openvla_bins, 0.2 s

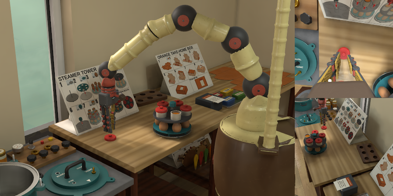R -174 135 2053, 1 93 36, 56 -31 77, 25. Base. Camera 928, 0 -93 -36

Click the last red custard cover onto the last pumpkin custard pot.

127 132 129 128 128 128 47 128 128 128
